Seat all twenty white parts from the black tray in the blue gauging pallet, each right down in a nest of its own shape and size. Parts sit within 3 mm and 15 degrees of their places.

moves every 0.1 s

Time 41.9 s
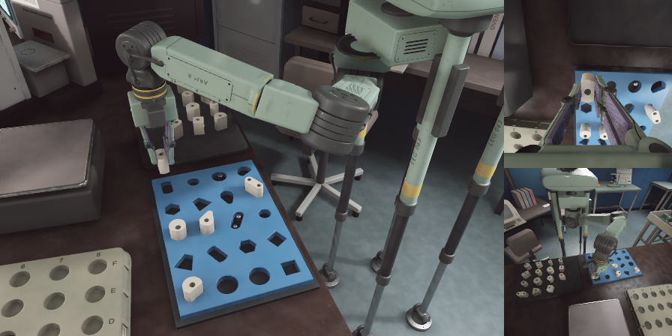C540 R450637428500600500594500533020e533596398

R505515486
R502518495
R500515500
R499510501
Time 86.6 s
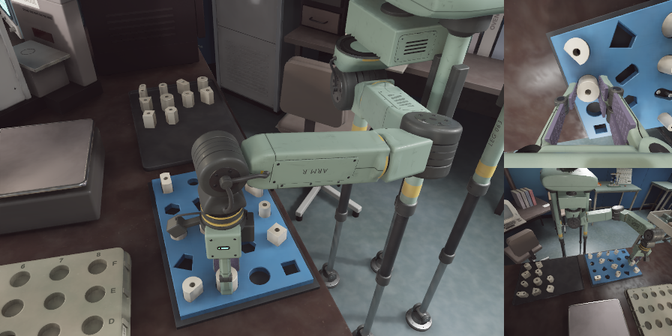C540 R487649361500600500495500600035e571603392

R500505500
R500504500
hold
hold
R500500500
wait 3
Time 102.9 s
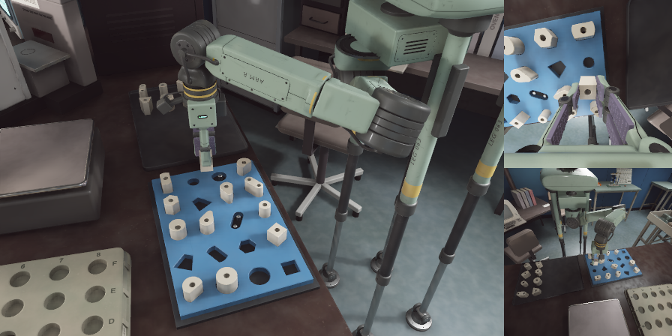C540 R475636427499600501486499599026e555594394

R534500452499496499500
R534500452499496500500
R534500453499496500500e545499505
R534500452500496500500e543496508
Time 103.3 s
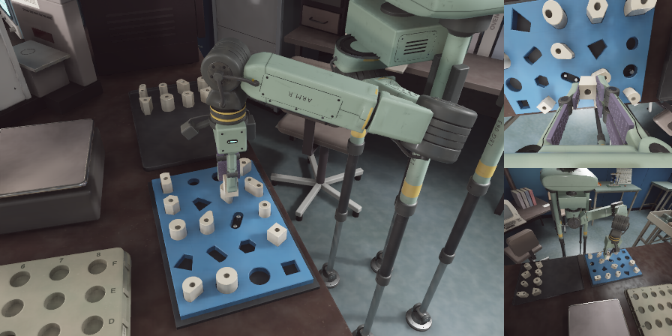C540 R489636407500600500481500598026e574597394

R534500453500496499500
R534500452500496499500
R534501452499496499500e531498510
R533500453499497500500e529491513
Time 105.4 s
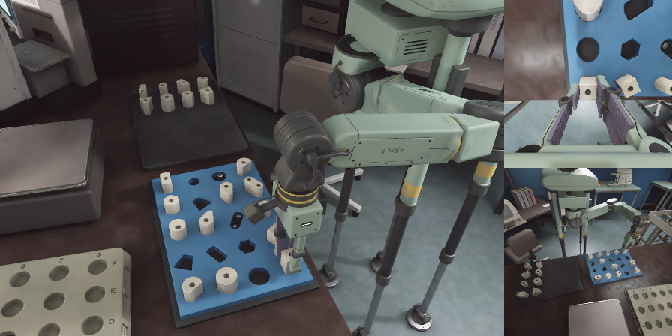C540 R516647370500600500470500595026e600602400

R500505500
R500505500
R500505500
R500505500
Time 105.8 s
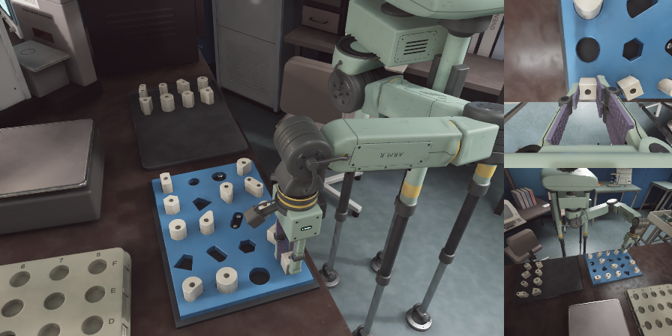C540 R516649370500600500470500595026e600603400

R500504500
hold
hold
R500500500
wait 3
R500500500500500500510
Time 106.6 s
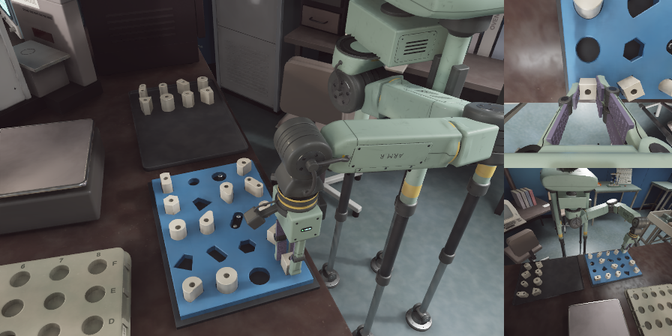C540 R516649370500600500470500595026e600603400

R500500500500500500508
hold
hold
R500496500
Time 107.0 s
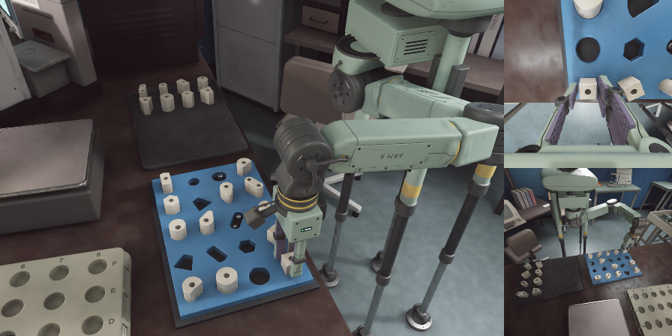C540 R516649370500600500470500595034e600603400

R500485500
R499476502
R496476508
R492483518500500500504
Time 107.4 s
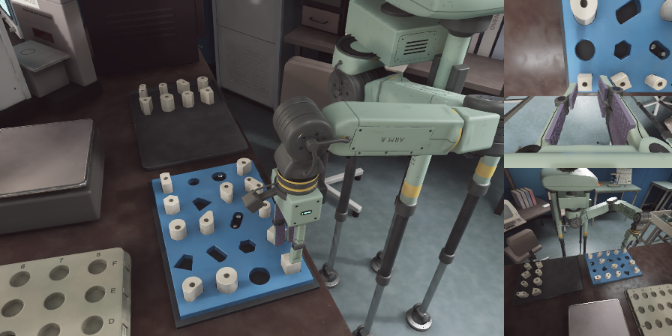C540 R515641372500600500470500595034e599599400

R486492532
R481497543
R478500550
R477500552
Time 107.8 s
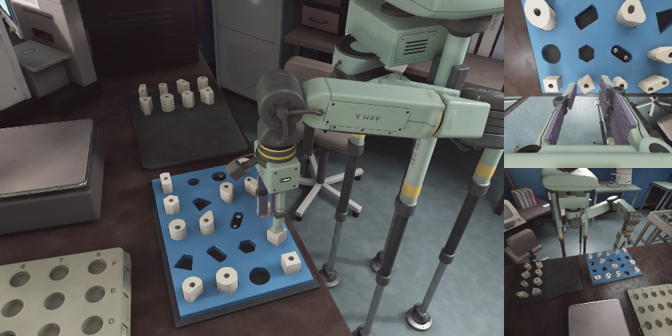C540 R507640390500600499470501595038e596596400

R477500553
R476500555501500500500
R476500554
R476500553
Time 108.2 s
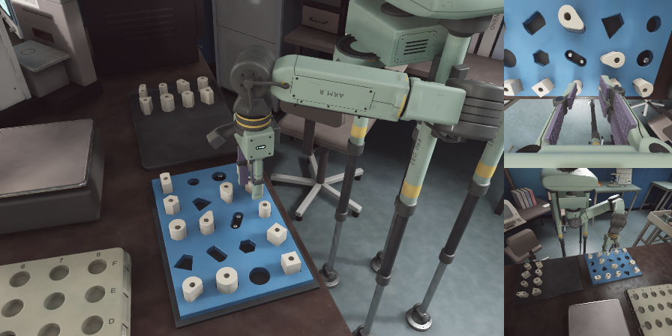C540 R498640412500600499470501595038e588591399

R476500555501500500500e466493494
R476500555e460502490
R477500554e457501492
R476500554e451504493
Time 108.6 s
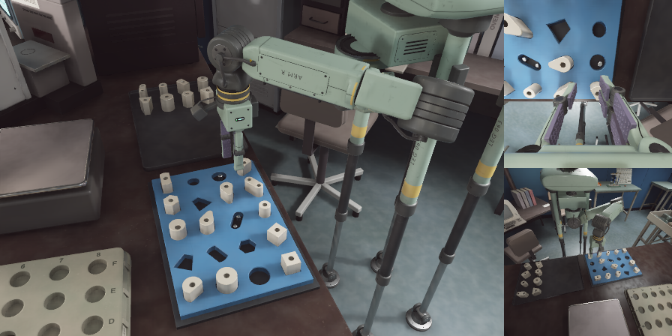C540 R488640434500600499470501595038e572589397

R477500553e448502497
R477500553e446501501
R476500554501500500500e442502505
R476500554e442500510
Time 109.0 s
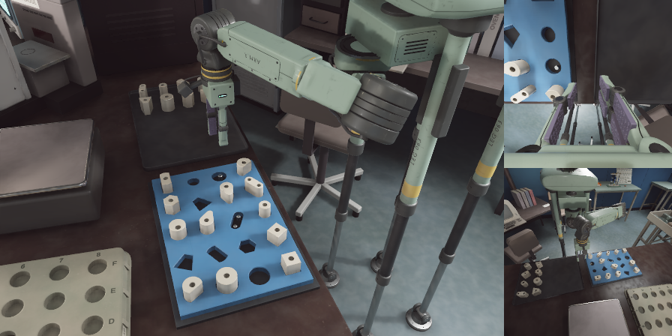C540 R479640456500600500470501595038e549589397

R476500554e440505513
R477499554e441503518
R477500554e445498524
R477500553e448496528
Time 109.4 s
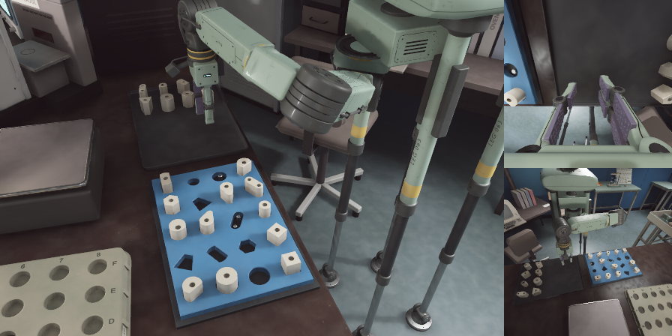C540 R469640479500600500470501595038e525589405

R477500553e447506530
R476500554e449505535
R476501554e455499539
R477500553e461494542
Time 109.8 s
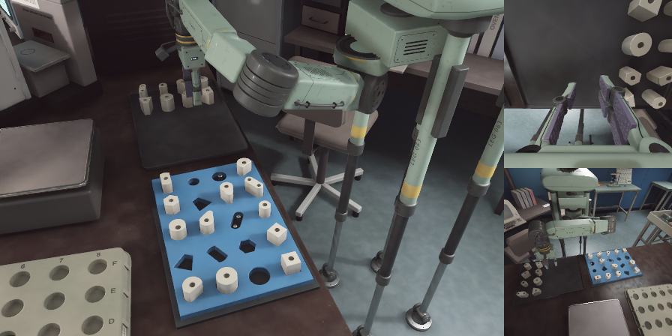C540 R460640501500600500470501595038e504589420

R478500551
R480502545
R485506533
R490509521
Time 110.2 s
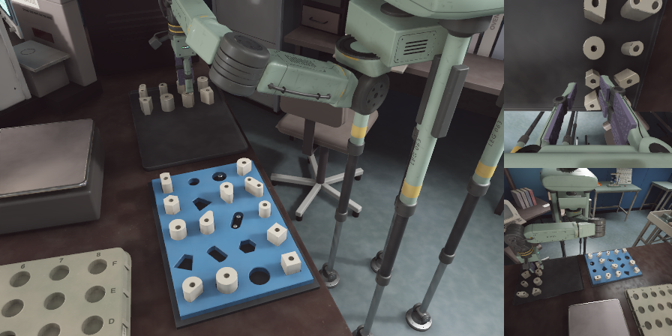C540 R453641518500600500470500595038e492588436

R495509509
R498507503
hold
R500501499500500500500
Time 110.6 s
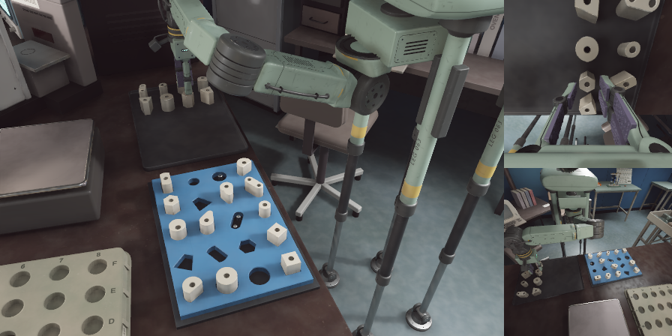C540 R452644519500600500470500595038e491589437

hold
hold
R499508500
R500515500
R500517500
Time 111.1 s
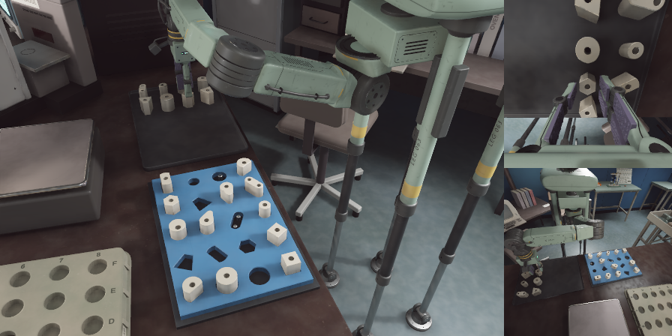C540 R452647519500600500470500595038e490590437

R500514500500500500483
R500509500
R500505500
R500502500
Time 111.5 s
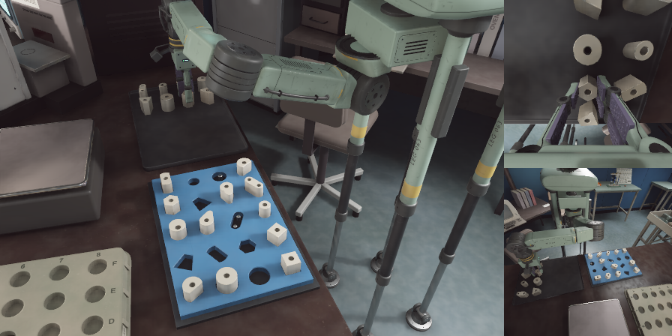C540 R452651519500600500470500595029e490592437

hold
hold
hold
R500501500500500500490
hold
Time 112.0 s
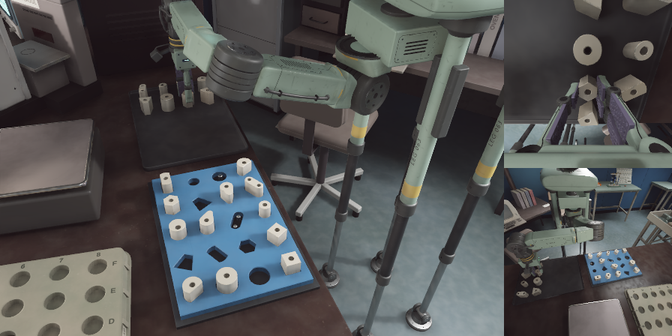C540 R452651519500600500470500595029e490592437

hold
R500489500
R500477499
R502466494
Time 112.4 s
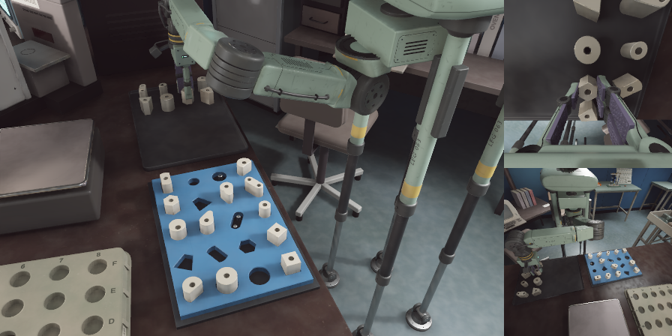C540 R452646519500600500470500595029e490590437

R505466487
R508476474
R512489462e522501468
R516498452
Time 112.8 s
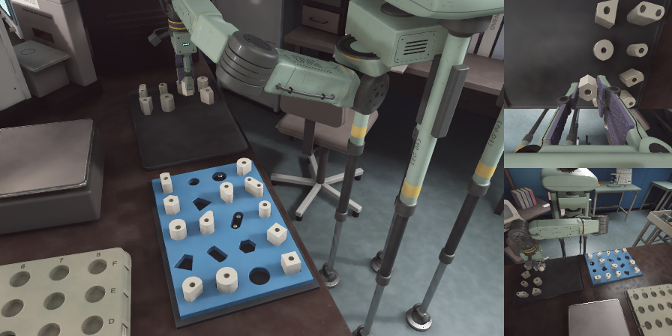C540 R455636509499600500470500595029e497586430

R517501448
R517501447
R518500446
R518500447
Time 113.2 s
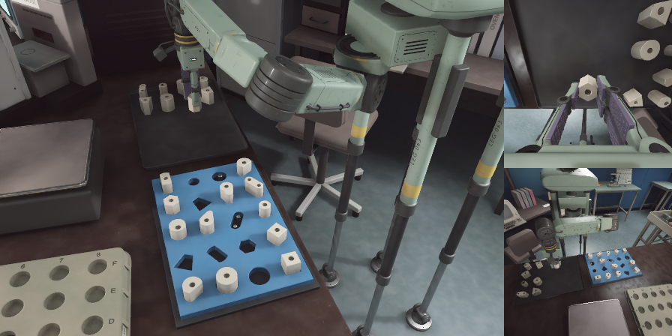C540 R462636488499600500470500595029e512589413

R517501447
R517501446e541516470
R517500447
R517500447
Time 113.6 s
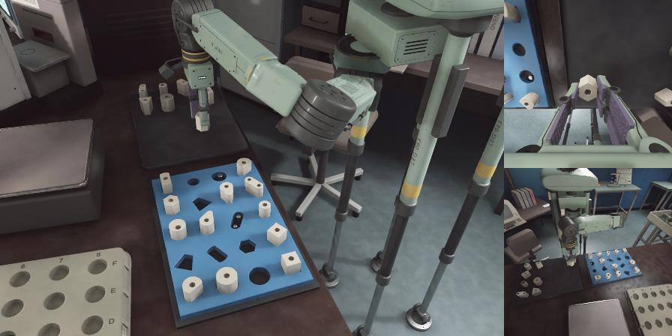C540 R469637466500600500470500595029e529595400

R518500446e549504482
R518500446e552497487
R517500448
R517500447e546499494
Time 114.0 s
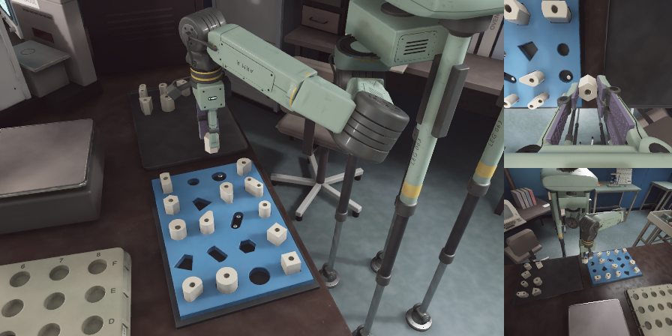C540 R476636444500600500470500595029e549597394

R517500447e546496497
R517500447e542500498
R517500448e538499501
R517501446e537494504
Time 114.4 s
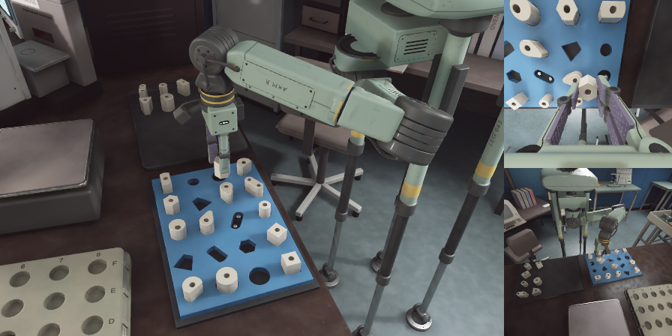C540 R483637422500600501470500595029e567597393

R517500447
R518500447
R518500446
R517500449e520499504
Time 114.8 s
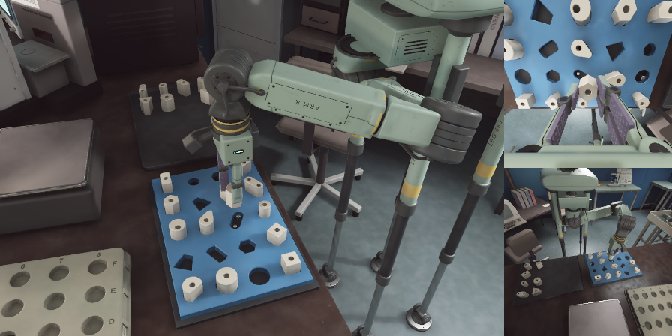C540 R490637399500600501470499595029e578598394

R515501453e518490507
R512505463
R508510475
R504515488
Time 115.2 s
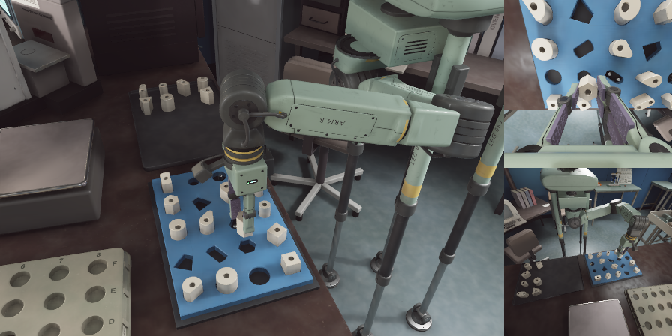C540 R495639384501600501470500595029e583597395

R501517496
R500515499
R499510500500500501500
R500505500
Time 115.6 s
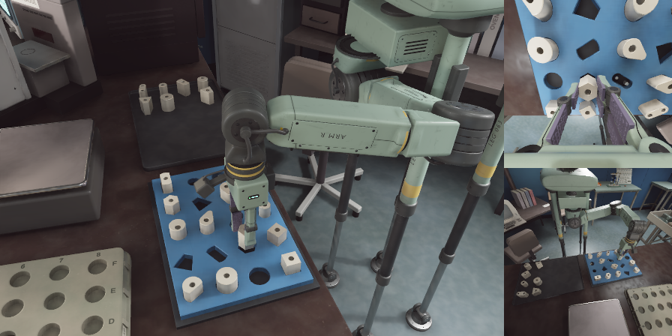C540 R496645382500600500470500595029e584599395

hold
hold
hold
R500500500500499500500
R500502500
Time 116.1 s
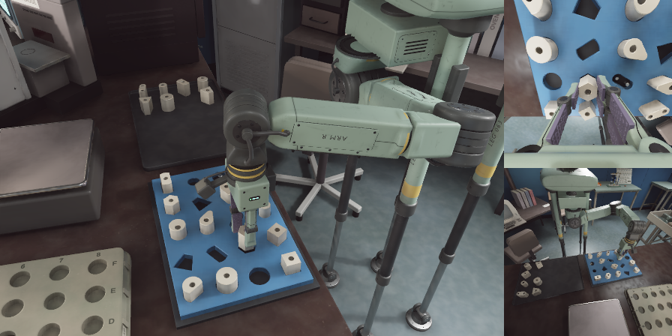C540 R496645383500600500469500595029e584600395

R501504500
R501505500
R500505500
R500505500
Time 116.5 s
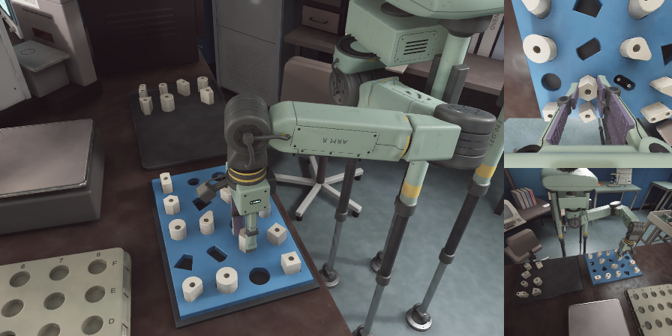C540 R496647382500600500469500595029e585601395

R500505501
R500505500
R500505500
R500505500
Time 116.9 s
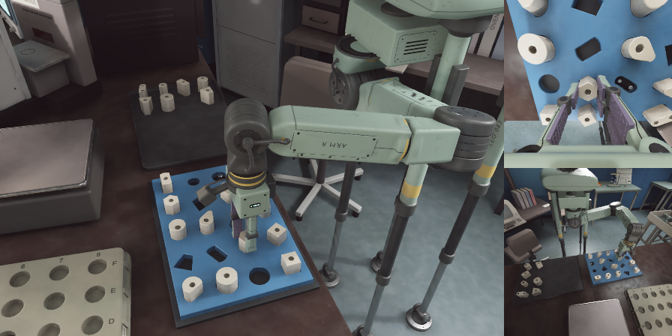C540 R496649383500600500469500595029e585602394

R500504500
hold
hold
R500500500
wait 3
R500500500500500500510
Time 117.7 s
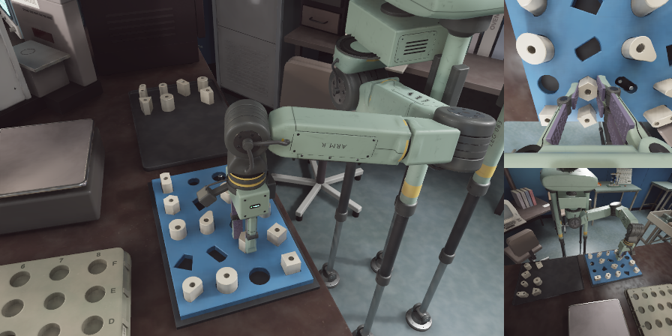C540 R496650383500600500469500595029e585602394

R500500500500500500507
hold
hold
R500496500
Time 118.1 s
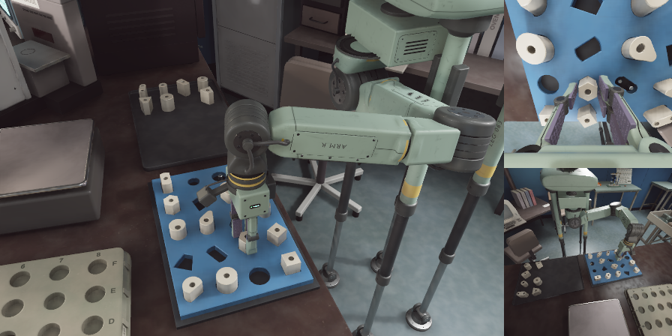C540 R496650383500600500469500595036e585602394

R500485500
R499476502
R495476508
R490482517500500500505
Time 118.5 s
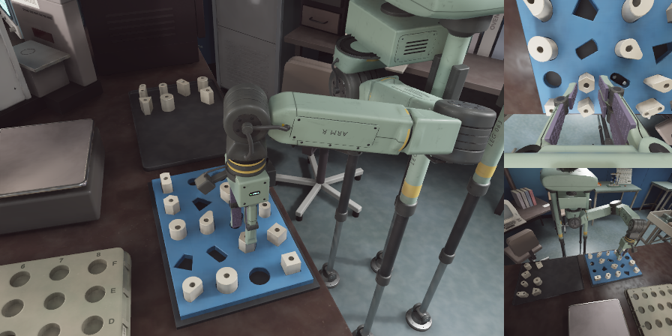C540 R495642384500600500469500595036e584598395

R483491529
R478497538500501500500
R473500546
R471500549
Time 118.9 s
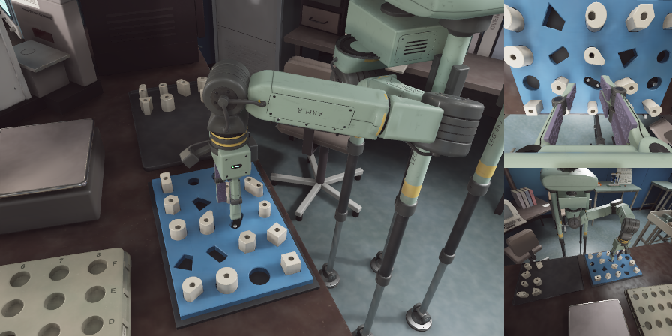C540 R487640398500600500470500595041e576594395

R471500549500501500500
R471500550
R472500549501501500500
R472500549501501500500
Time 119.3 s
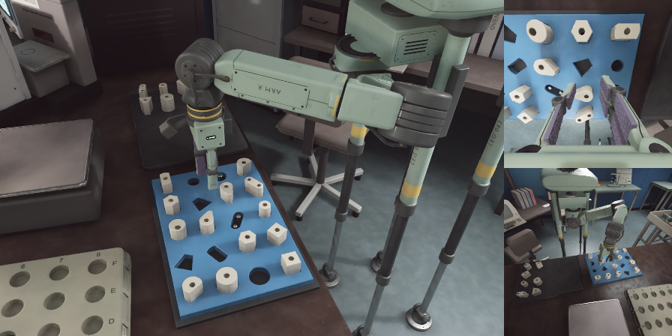C540 R475640419500600500471501596041e562590395

R472500549
R471500549501501500500e454506503
R471500549501501500500e451511504
R471501549e452505510
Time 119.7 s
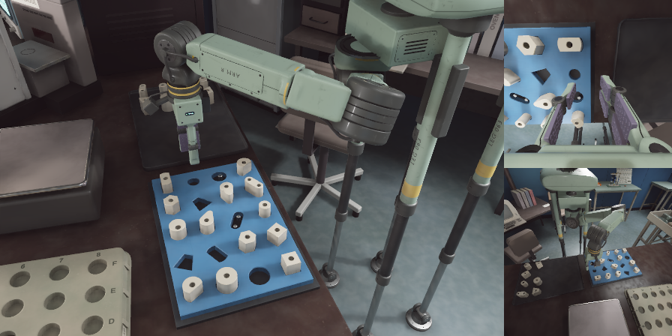C540 R464640439501600500472500596041e543590398

R472500550500501501500
R472500550500502501500
R472499548
R471500549500501500500e451508522
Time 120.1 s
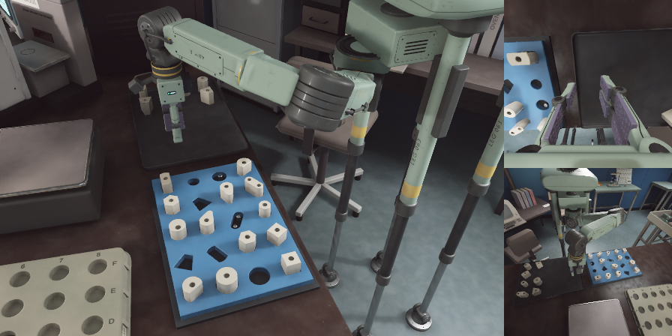C540 R452640460500600500474500596041e524588406

R471500550500501500500e450513525
R471501550e455508529
R472500548500501501500
R472499549
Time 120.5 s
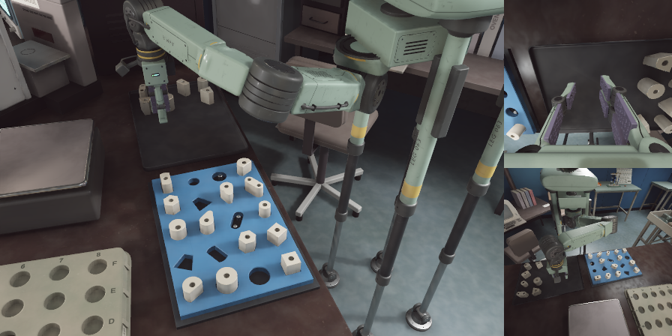C540 R440640480501600500475501597041e505591418

R471500550501501501500
R471501549501501501500
R473501546500501501500
R476502541500501501500
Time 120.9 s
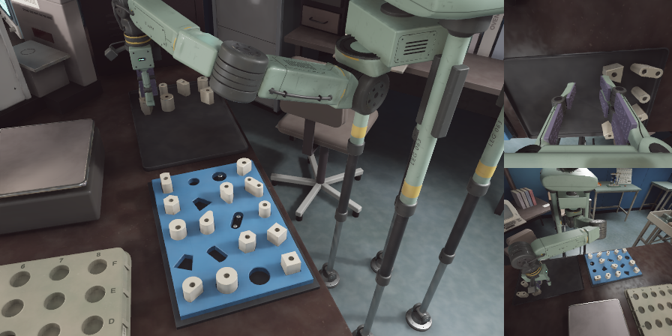C540 R429640501501600500476500597041e491591436

R482506530500501501500
R488509519
R494510508
R498507503
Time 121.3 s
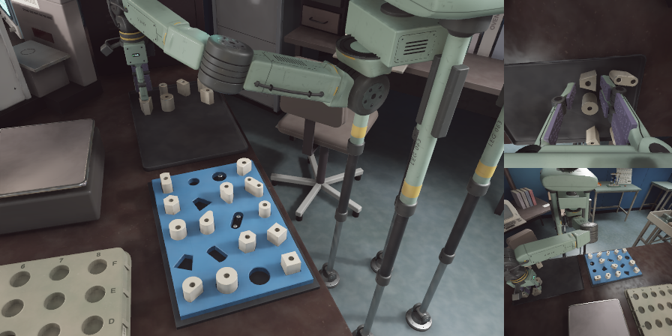C540 R424643510500600500477500597041e485593445

hold
R500501499
hold
hold
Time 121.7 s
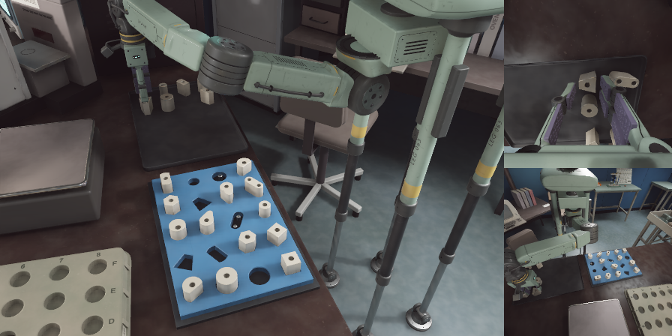C540 R424644510500600500477500597041e485593445

R500507500
R500514500
R500517500
R500514500500501500483
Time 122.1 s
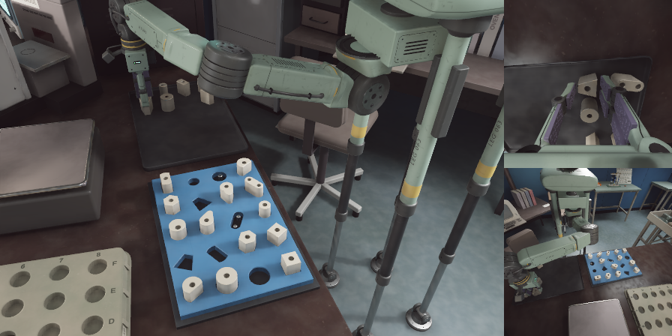C540 R423648510500600500477500597041e485595444

R500510500
R500506500
hold
hold
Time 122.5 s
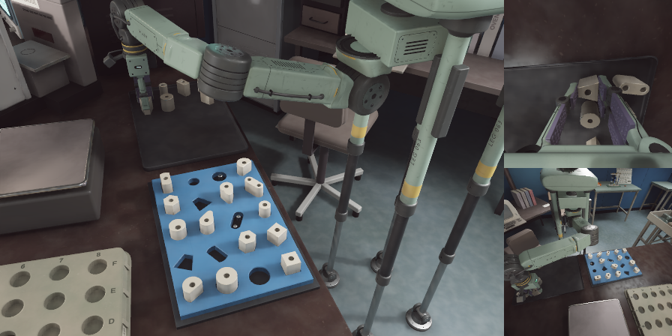C540 R424651510500600500478500598032e484596444

R500490500
R501477499
R503465494500504500490
R507464487500509500500
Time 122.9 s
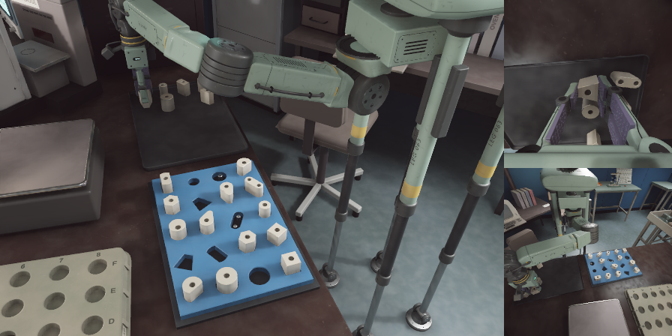C540 R424643509500600500480500598031e486593444

R512476475500518500500
R517490464500527500500
R522499455500533499500
R524500451500536499500
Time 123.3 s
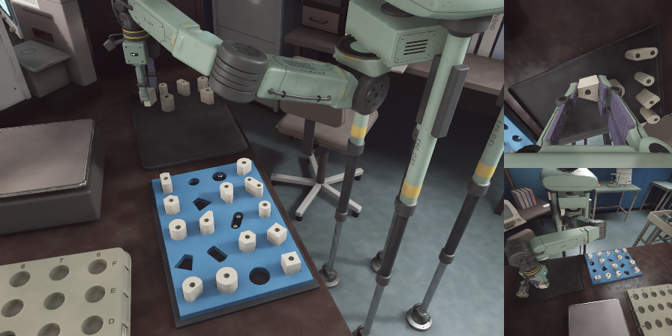C540 R430637496499600500514500599031e493591432

R525499450500537500500
R525500449500538500500e529516460
R525500449500538499500
R524501450500538499500e534508467
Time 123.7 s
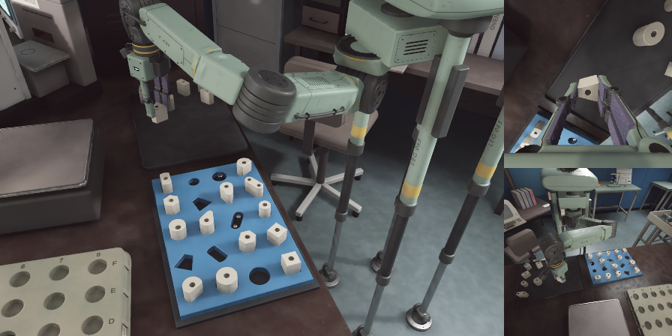C540 R440636475499600501562500578031e505597415

R525500449499538500500e540501469
R525500450499537500500e543495473
R525500450500537500500e544497476
R525500449500538499500e542503478
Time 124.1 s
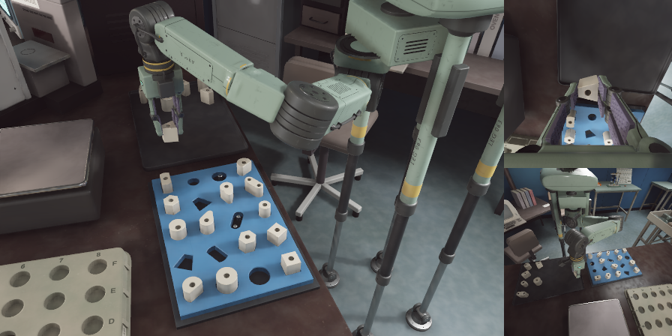C540 R451637454499600500594501535031e523596403

R525500450500538500500e541502482
R525500449499538500500e542501484
R525499449499538500500e543496488
R524500451499537500500e540500490
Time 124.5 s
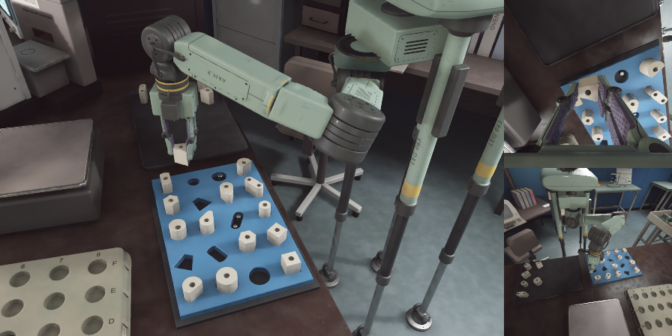C540 R461636433499600500598501482031e540597396

R524501452499537500500e538496494
R522502455500534500500e534503494
R518505464500527500500e526507495
R512510476500519500500e518505497
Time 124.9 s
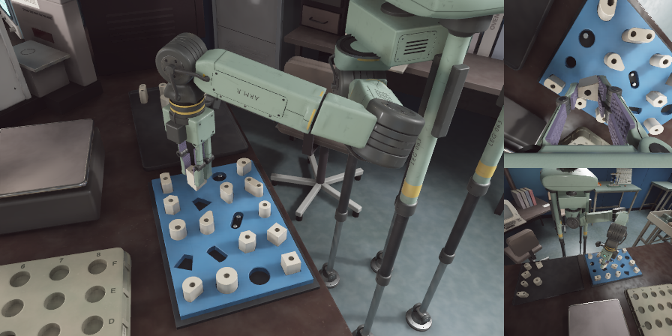C540 R469637415499600501580501440031e555599393

R506515487499510499500e512494501
R502517495e506496501
R500515500e502500500
R500510501e502506498
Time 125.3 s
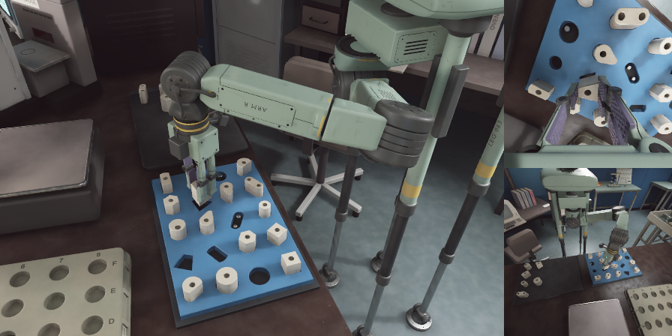C540 R471644412501600500574500433031e558598393

R500504500e501503499
R500501500
hold
hold
R500501500500501500500
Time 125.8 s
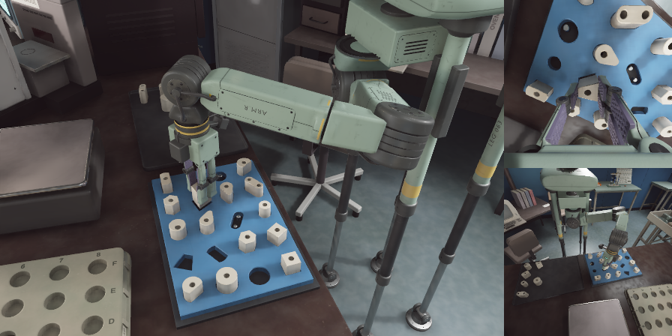C540 R471645412500600500574500433031e558599393

R499502501
R499504501
R499504500
R500505500
